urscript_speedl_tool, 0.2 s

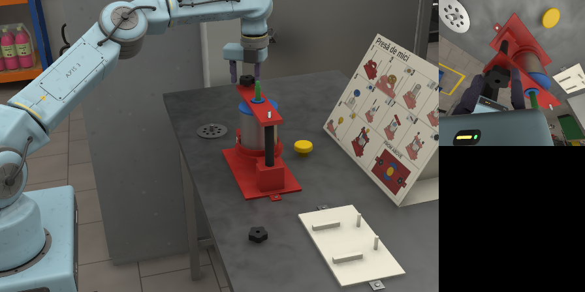R 62 529 1327, -1 100 0, 94 1 -34, 50. Base. Camera 736, -3 47 88, 100 5 0

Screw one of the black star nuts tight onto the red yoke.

speedl(in_tool([0.036, -0.005, 0.001, 0.00, -0.01, -1.61]), a=5)
rq_move(76)
set_base([0.000, 0.000, 0.00])
